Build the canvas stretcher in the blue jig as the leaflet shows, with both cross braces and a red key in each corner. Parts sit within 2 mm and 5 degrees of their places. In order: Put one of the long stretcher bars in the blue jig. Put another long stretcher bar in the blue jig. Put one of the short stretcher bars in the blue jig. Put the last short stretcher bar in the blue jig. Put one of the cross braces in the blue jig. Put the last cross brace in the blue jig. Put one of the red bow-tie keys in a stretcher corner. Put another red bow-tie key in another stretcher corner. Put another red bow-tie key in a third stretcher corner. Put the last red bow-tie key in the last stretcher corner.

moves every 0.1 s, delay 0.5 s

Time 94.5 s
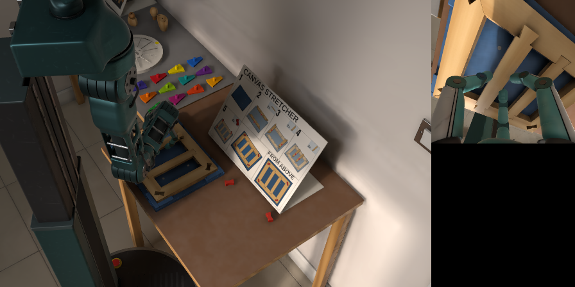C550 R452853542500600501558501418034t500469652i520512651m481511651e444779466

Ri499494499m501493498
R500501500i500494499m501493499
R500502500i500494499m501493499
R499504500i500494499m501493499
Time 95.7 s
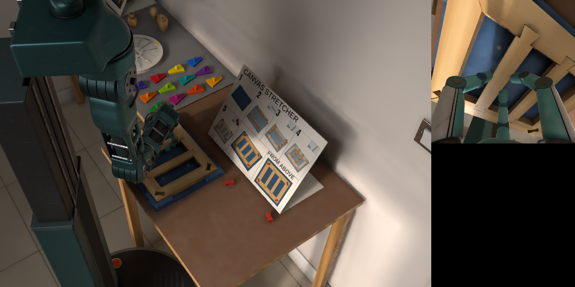C550 R452855542500600501558501418034t500469652i520512651m481511651e444779466

Rt500499500i499500500m500500499
Ri501500500m499500500
R500501500t500499500i502501500m498501500
Rt500499500i503501500m498501500
Rt500498500i503502500m497502500
Rt500494500i508504501m491505501
Rt500496500i508504501m491505501
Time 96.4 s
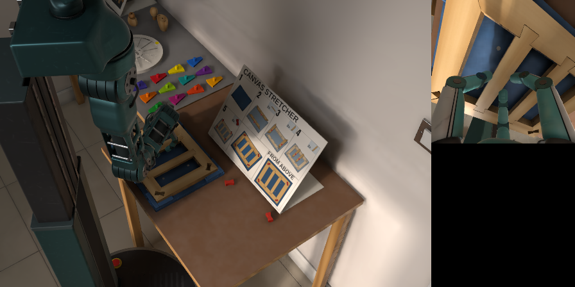C550 R452856542500600501558501418035t500468652i520512651m480511651e444779466

Rt500499500m493504501
Ri504502501
R500498500m498501501
R500494500
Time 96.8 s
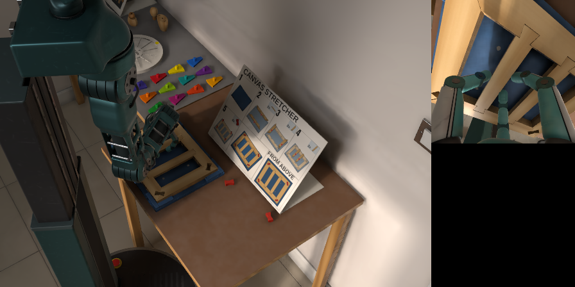C550 R452856542500600501558501418040t500466652i523513651m478513651e444779466

R500489500
R500485500
R504485497t500506500i495497500m505497500
R512487493t500511500i490494500m510494500
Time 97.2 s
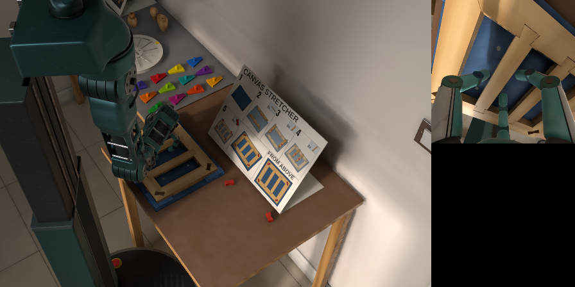C550 R452856542500600501558501418054t500463652i530517652m470517652e444779466

R525491488500499500500t500512500i490494500m510494500
R537495482499498500500t500503499i496497499m505497499
R545498478499498500500t500501500i498499500m502499500
R548500477499498500500t500502499i498499499m502499499
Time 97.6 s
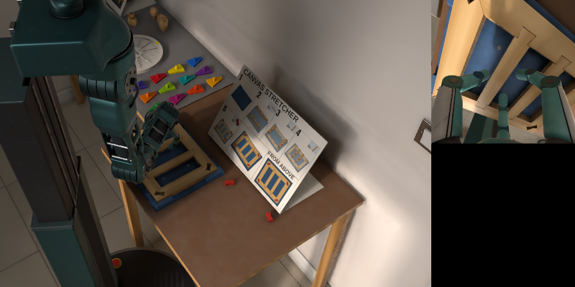C550 R452852542500600501558501418056t500463652i531518653m469518653e443779465

R548500477499498500500t500506499i493496498m506496498
R549500476499498499500t500502500i499499500m501499500
R549500476499498499500t500501500i497498499m503498499
R549501476499498499500t500499501i502501501m498501501
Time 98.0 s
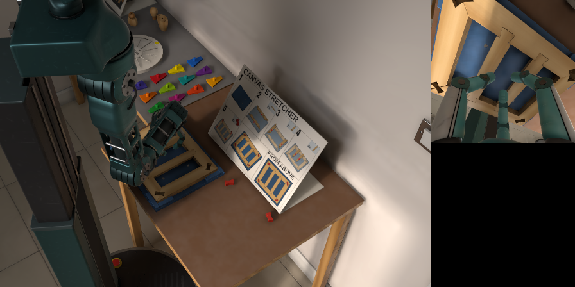C550 R461848538500600501559501419034t500475652i522513652m478513652e444779464

R549501476499498500500i502501501
R548500476499498500500
R546501477499498499500
R542504479499498499500
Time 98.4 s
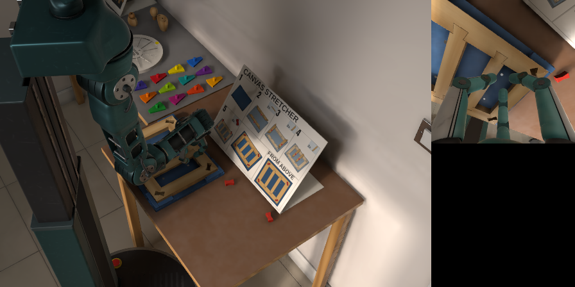C550 R481848528500600501561501421026t500478651i518510651m482511651e447779466

R532509484
R518515491499499500500
R507515496
hold
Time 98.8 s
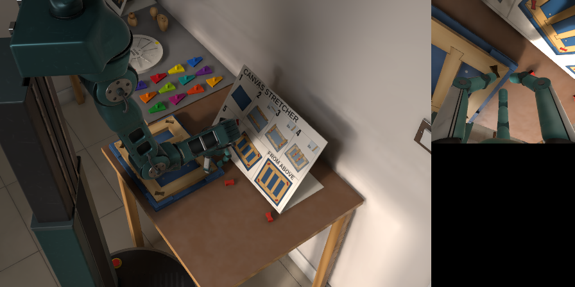C550 R500848518500600501563501423029t500477652i520511652m480511652e457778469

R500502500
hold
hold
hold
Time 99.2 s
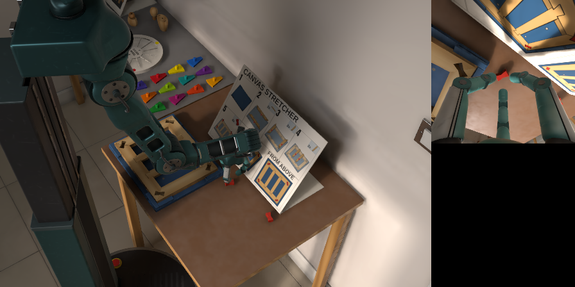C550 R514851512500600500565501424030t500477652i520512652m480512652e468775472

R500503500
R499506500
R500510500500501500500
R500512500
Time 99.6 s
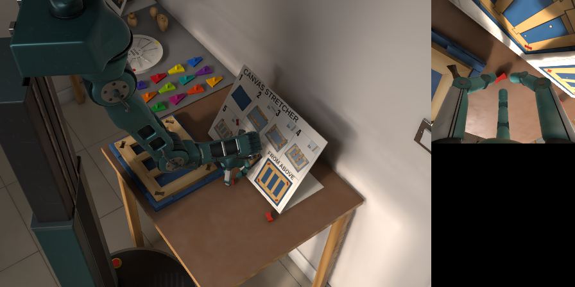C550 R514854511500600500565500424030t500477652i520512652m480512652e469774472

R500511500
R500508500
R501505500
hold
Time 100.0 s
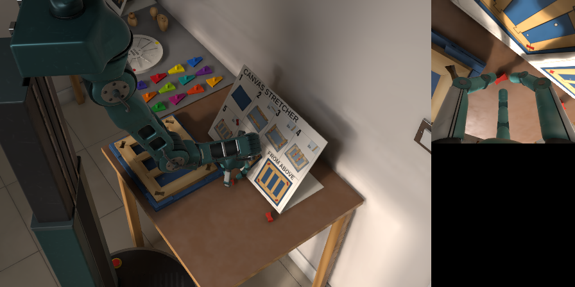C550 R514855511500600500565500424030t500477652i520512652m480512652e469774472

R500501500
hold
Rt500505500i496498500m503498500
hold
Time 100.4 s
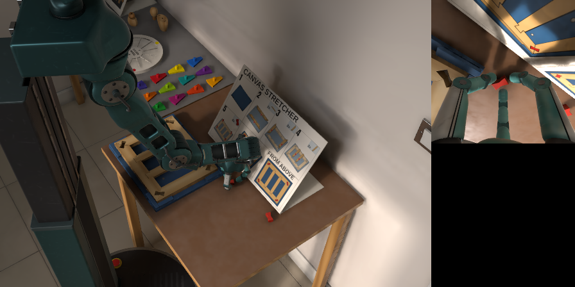C550 R514859511500600500564500423030t500477652i520512652m480512652e471773473

Rt500505500i496498500m504498500
Rt500505500i496497500m504498500
Rt500505500i496498500m504498500
Rt500505500i496497500m504498500
Rt500505500i495497500m504498500
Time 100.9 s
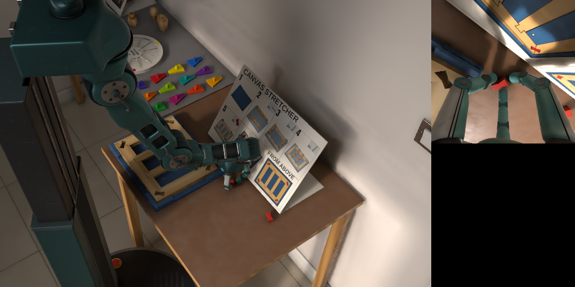C550 R514860511500600500564500423026t500479652i519511653m481511652e471773473

Rt500503500i495497500m504498500
Rt500502498i497498498m503498498
Rt500505497i493496496m507496496
Rt500509495i490494493m510494493
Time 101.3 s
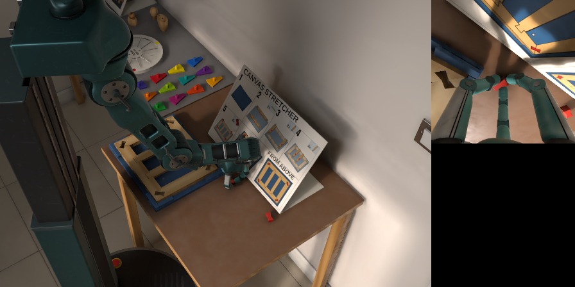C550 R514860511500600500564500423015t500486652i514508653m486508652e471773473

hold
R500498500t500506497i494496496m506496497
R500494500
R500489500
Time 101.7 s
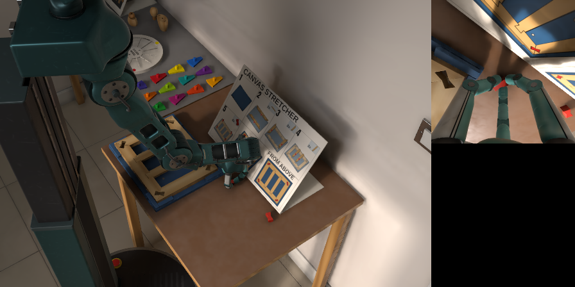C550 R514860511500600500564500423011t500487653i512507653m487508653e471773473

R500485500
R498482500500499500500
R495479502500498500500
R483481507500494500500
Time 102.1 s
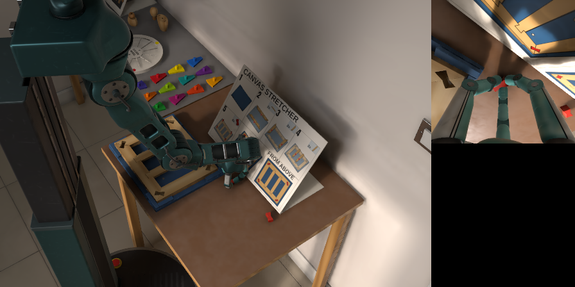C550 R514859511500600500564500423010t500488652i511507652m488507652e471773473

R468486514500488500500
R455493518499484501500t500507497i492495496m508495496
R451497520500482501500t500508496i491495495m509494495
R450500521500482500500m510494495
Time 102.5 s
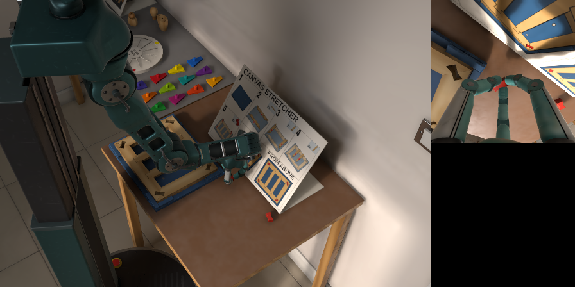C550 R514853511500600500565500424010t500488652i511507652m487507652e468774472

R450500521500482500500
R450500520500482501500m509494495
R450500520501481501500i491494495m509494495
R450500521501481501500
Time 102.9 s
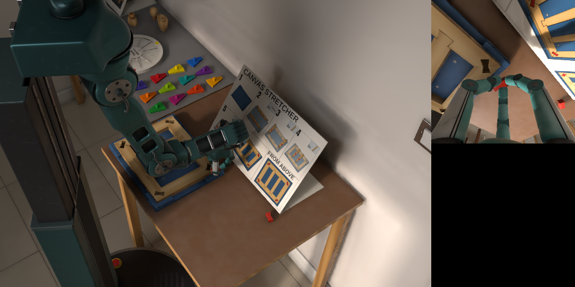C550 R500848517500600499577499436010t500488652i511507652m488507652e460777471

R450501521500482501500
R450500521500482501500
R450500521501482501500
R450500520501482501500
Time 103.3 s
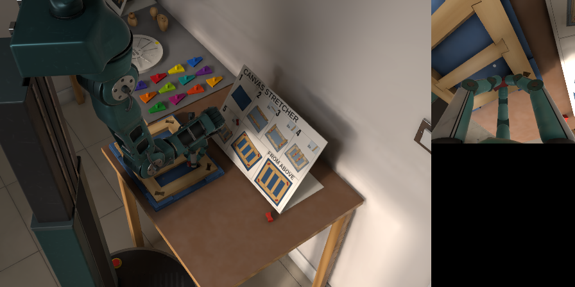C550 R479848525501600499591499458010t500488652i511506652m488507652e452778470

R450500520500482501500m509493495
R450500521500482501500m509493495
R450500522500482501500m509493495
R452500521500482501500m509493495
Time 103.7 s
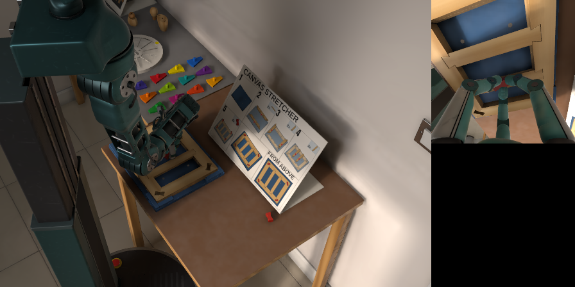C550 R459848534501600499599499483009t500488652i511506652m488507652e448778472

R454501520501483501500i491494495m509493494
R462504516501486501500i491494495m509493494
R474509511500490501500i491494495m509493495
R486509506500495501500i491494495m509493495
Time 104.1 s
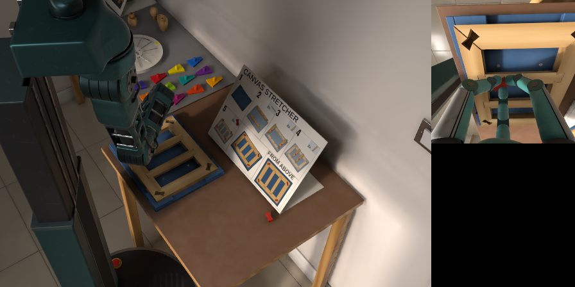C550 R438848542501600499600499509009t500488652i511506652m488507652e445777479

R495505503i491494495m509493495
Rt500507497i493495496m507494496
Rt500505497i495496497m505495496
Ri495496497m506495496
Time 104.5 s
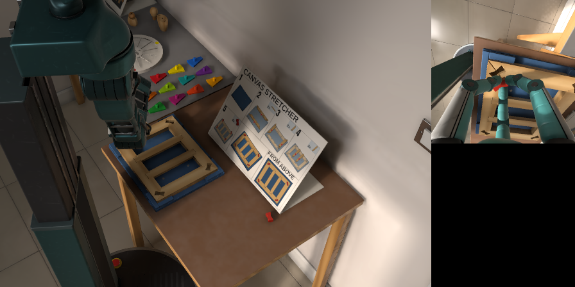C550 R421849549501600500595499531009t500488652i511506652m488507651e441774490

R500501500500499501500i495496497m506495496
R500502500499499502500i495496497m506495497
R500503500t500506498i495496497m505495497
R501503500i495496497m505495497
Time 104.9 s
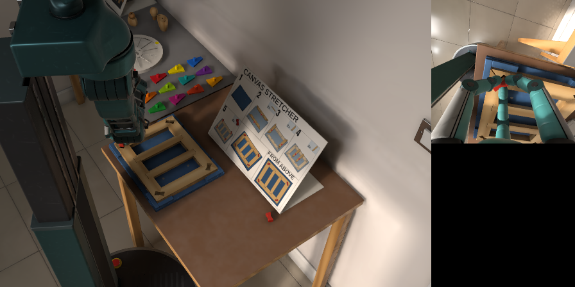C550 R419851550500600500594500533010t500488652i511506652m488507652e440773494

R501503500i495496497m506494497
R500502499i495496497m506494497
Ri495496497m506494497
Ri495496497m505494497
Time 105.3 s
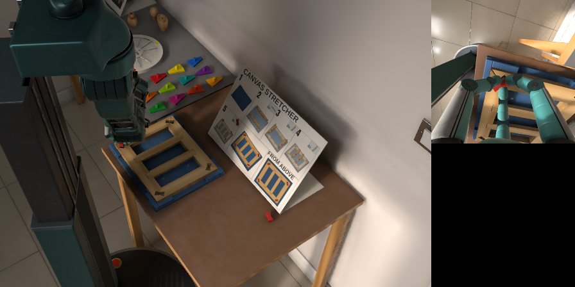C550 R419852550498600499594502534010t500487652i511507652m488507651e440772494

R500501500i495496497m505494497
R500502500i495496497m506494496
Rt500506497i494496497m506494496
Rt500507497i493495497m507493496
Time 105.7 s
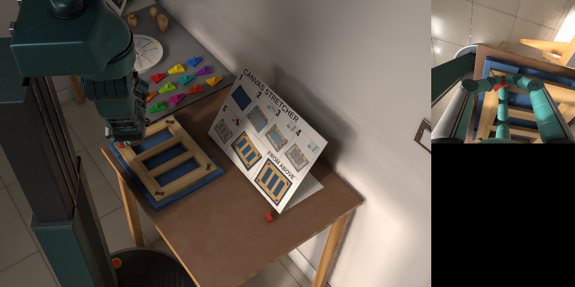C550 R419853550498600499594502534010t500487652i511507652m488507652e440772495

Rt500508496i492494496m508492495
Ri492494495m509492495
Ri492494496m509492495
Rt500504498i496497498m504496498
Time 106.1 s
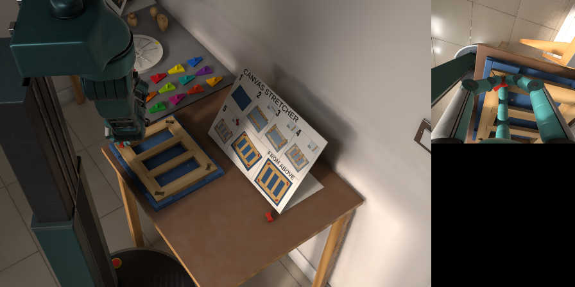C550 R419853550498600499594502534010t500488652i511507652m488507652e440772495

Rt500500501i500500501m500500501
Rt500499500i501501500m499501500
Rt500498500i502501500m498501500
Rt500497500i502501500
Rt500497500i503502500m497502500
Rt500496500
Ri504502500m497502500
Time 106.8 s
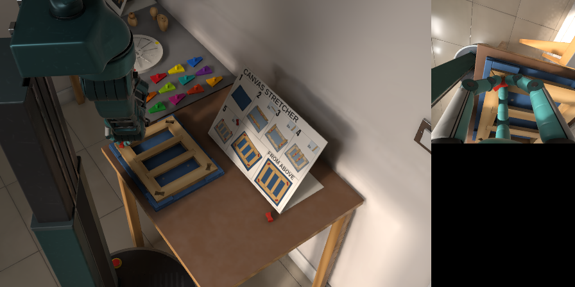C550 R419853550498600499594502534011t500487653i512507652m487507652e440772495

Rt500496501i504502501m497502501
Rm497502501
R500498500
R500493500
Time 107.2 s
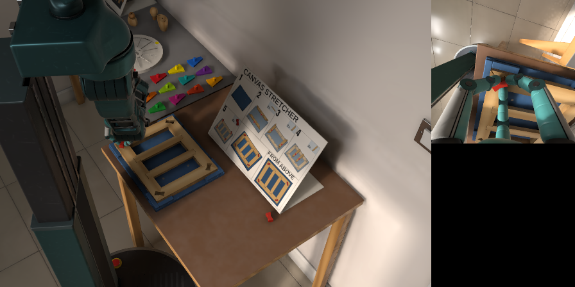C550 R419853550498600499594502534014t500485652i513507651m486508651e440772495

R498491501m500500501
R495492501500499499500i500500501m502499500
R492496501m502499500
R491499502501500499500
R492502502
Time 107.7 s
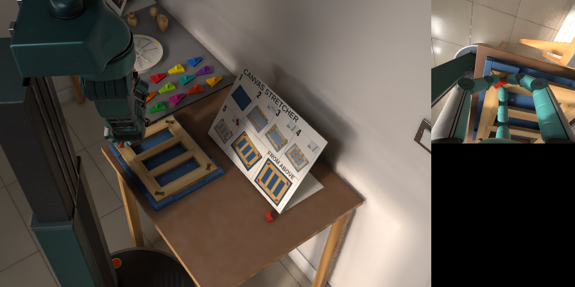C550 R419853550498600499594502534020t500482652i516509652m483510652e440772495

R496505501
R499506500
R501506500
hold
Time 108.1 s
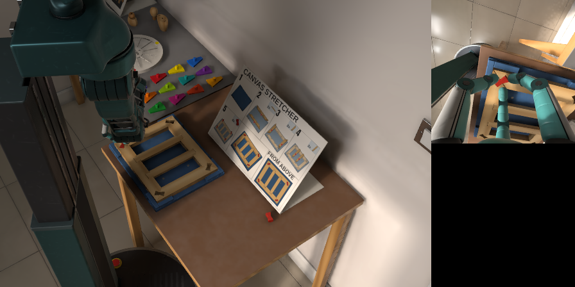C550 R417850550499600499594501535021t500481652i517510653m484509652e439772494

R500502500500500499500
Rm499501501
hold
R500501500
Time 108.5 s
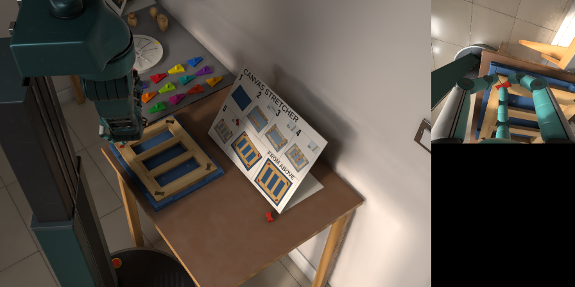C550 R415852551500600500594500534021t500481652i517510653m484509652e438772495

R500498500m498501502
R500492500
R504488500500497501500t500496500i504502500m495503501
R512489501500491501500
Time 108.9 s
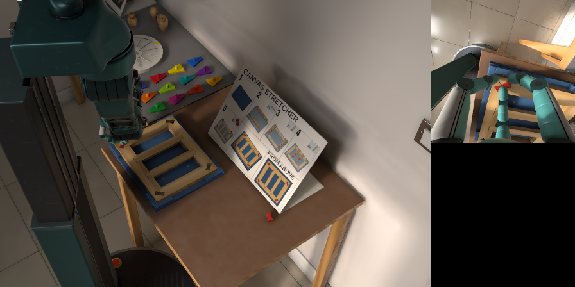C550 R415852551501600500594500534020t500481652i517510653m485509651e438772495

R522494501500484500500m497502499
R531497503500477500500
R537499504500472500500t500499500
R539500504500470500500
